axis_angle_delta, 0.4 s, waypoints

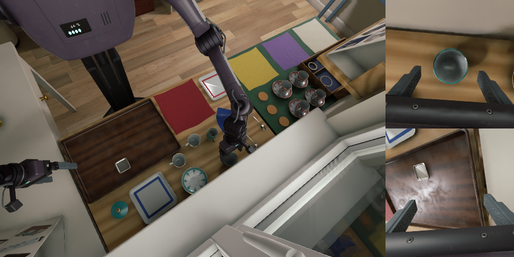R 338 -327 164, 7 42 -90, -15 -89 -43, 110. L 613 289 77, 38 1 -93, 1 -100 -1, 92. Base. Camera 621 -41 886, -24 28 -93, 54 83 12

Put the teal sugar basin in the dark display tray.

right position: 0.0 0.0 0.0
left position: 2.0 -0.1 -5.2; rotation: 0.00 0.49 -0.87 0.6; gripper: 8.9
base: 0.0 0.0 0.0
